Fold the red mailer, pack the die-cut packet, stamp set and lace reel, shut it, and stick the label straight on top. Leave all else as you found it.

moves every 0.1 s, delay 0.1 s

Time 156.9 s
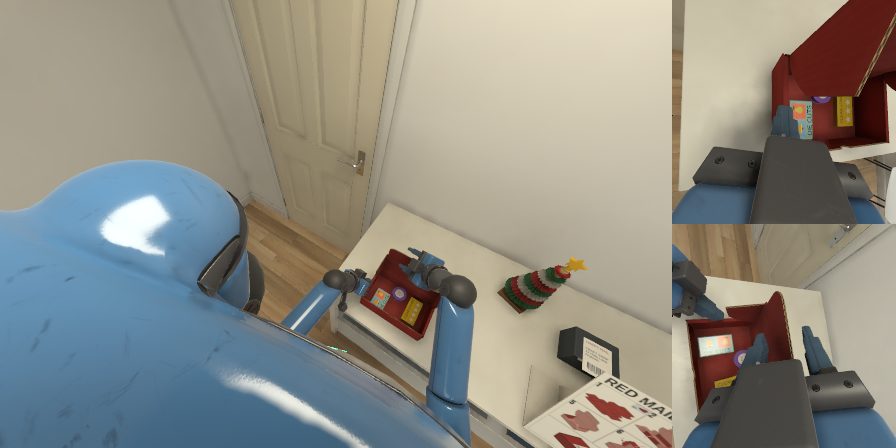C554 R554665337482567572546441567050e549653222 L528708333556577530569476432000e444651255

R501500501500500500460
R500500501499500500463
hold
hold
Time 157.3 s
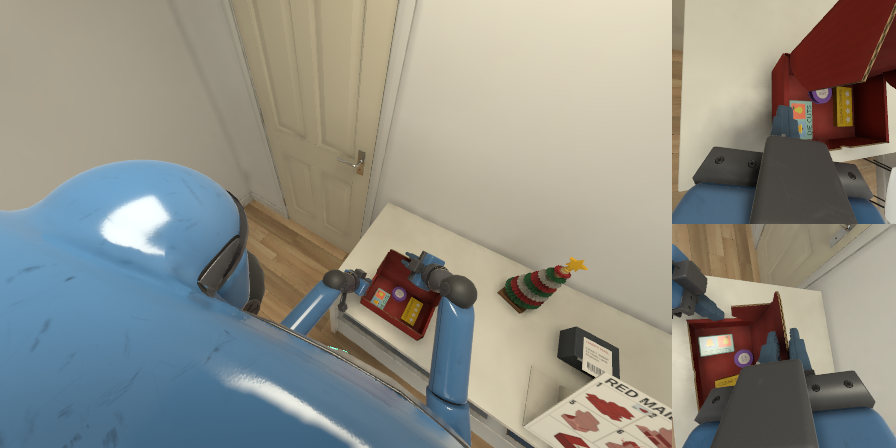C554 R554665336481568571546442567012e549653222 L528707333556577530569476432000e444651255

hold
R502498503503500499500
R505500507508500495500
R508501511514500491500
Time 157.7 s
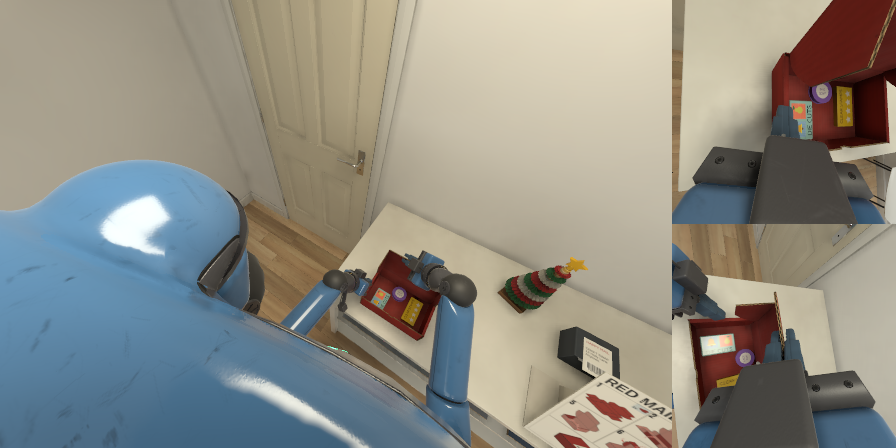C554 R554665337481568571546442567008e549653222 L528707333556577530569476432000e444651255

R508503513517500489500
R508505513517500489500
R508506512516500489500
R507507511516500489500
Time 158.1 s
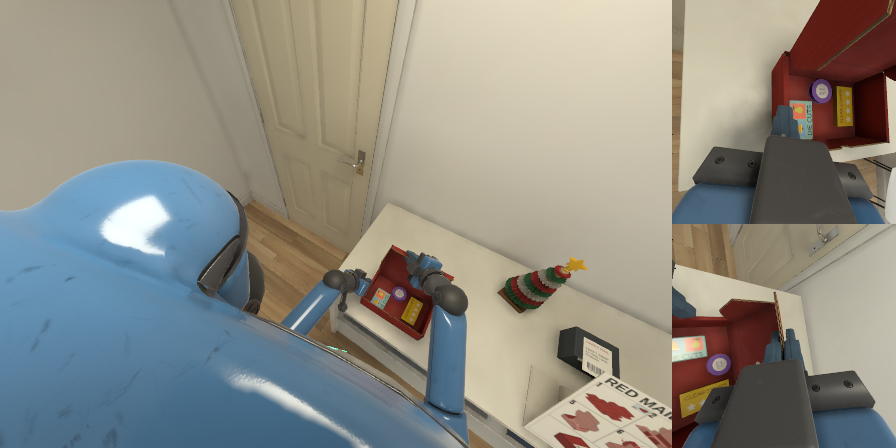C554 R557666341490553584536423553008e547654216 L528707333556577530569476432000e444651255

R507508511516500489500
R507509511516500489500
R506510511516500490500
R506509510515500490500
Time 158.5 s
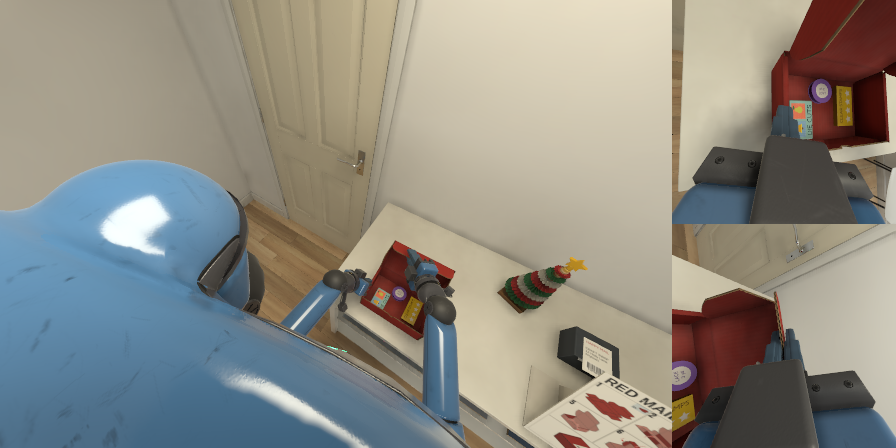C554 R559670345496533594522408533007e547654212 L528707333556577530569476432000e444651255

R505508508512500492500
R504506506508501494500
R503505504506500495500
R503505504506501496500
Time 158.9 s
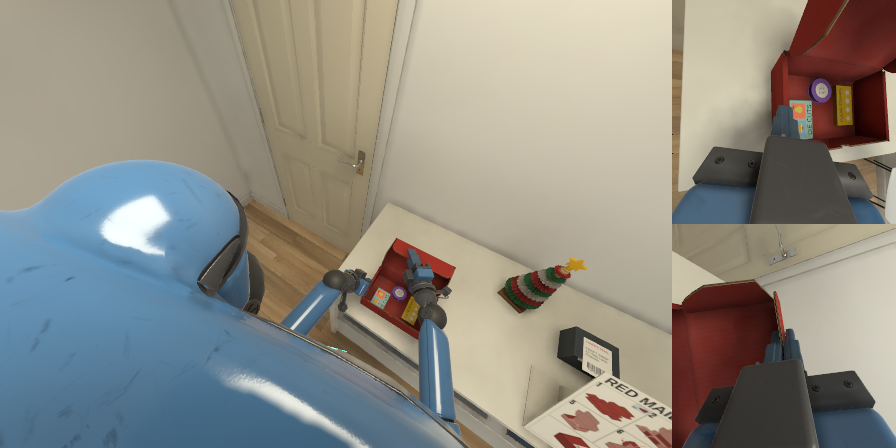C554 R561673348499516599511402516007e547654213 L528707333556577530569476432000e444651255

R504504503504501497500
hold
hold
R502501501
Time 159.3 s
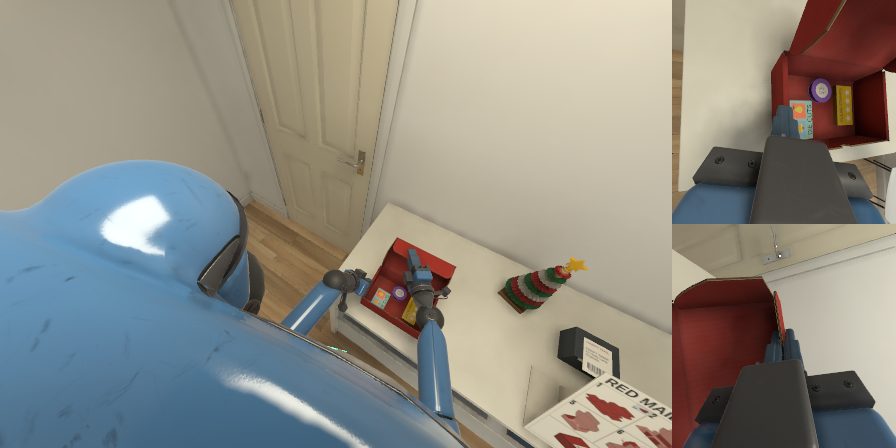C554 R562674349499510599507401510007e547654213 L528707333556577530569476432000e444651255

L499509498
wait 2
R502501501500501500540
R497497494499501500540
R489492483498501501540
R484489476498501502540
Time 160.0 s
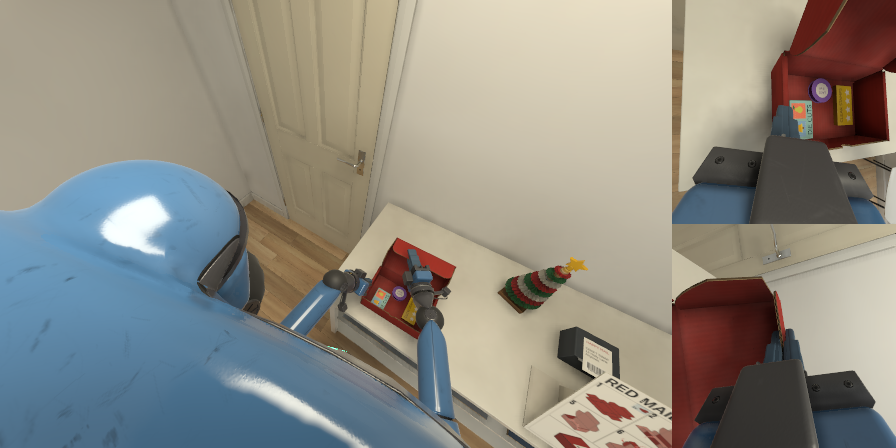C554 R561674348500511599507401511007e547654212 L528707333556577530569476432000e444651255

R482491473497501502540
R479494470496500503529
R478494470494499504500
R479492473490500507500
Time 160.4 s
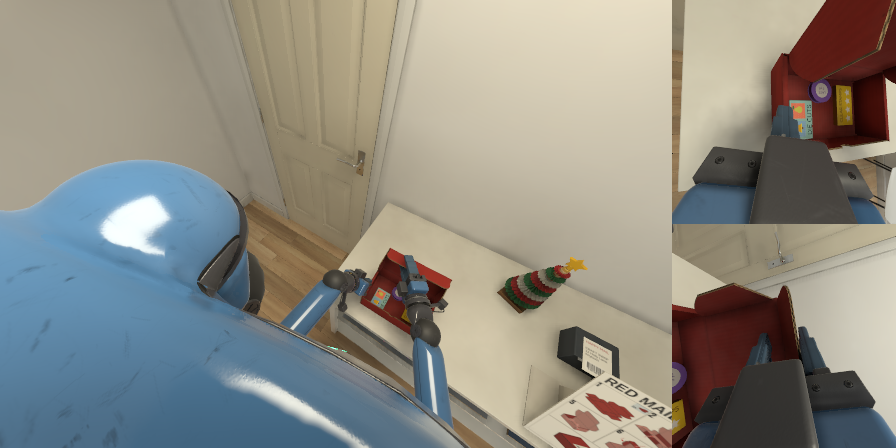C554 R553670335500515599510402515048e545654199 L528707333556577530569476432000e444651255

R484490478487500509500
R490487485486500509500
R494484491486500510500
R496482496486500510500
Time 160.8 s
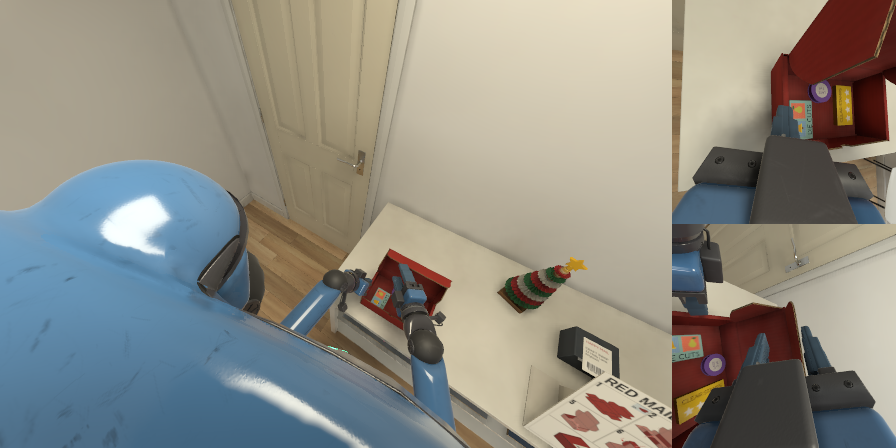C554 R546665325497532595521408532048e545652190 L528707333556577530569476432000e444651255

R499481500486500509500
R502481504486500509500
R505481509486500510500
R509481514486500510500
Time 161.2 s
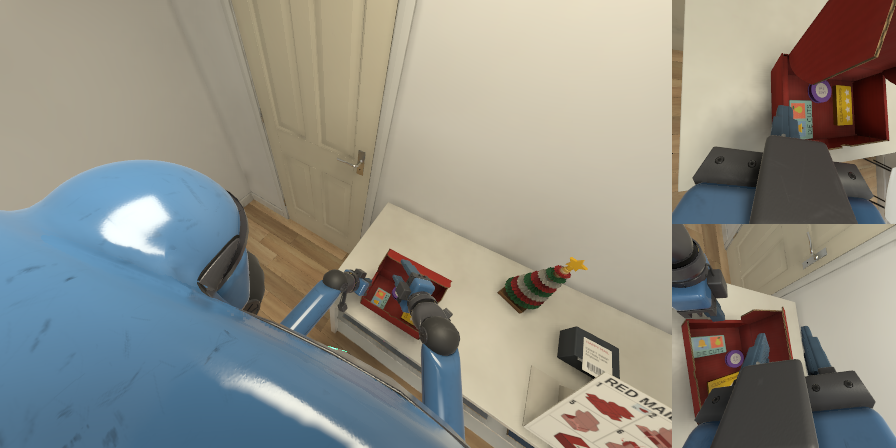C554 R545657324491551586534421550048e545654199 L528707333556577530569476432000e444651255

R512481518486500509500
R513482519486500509500
R511485516488500508500
R506492509493500504500
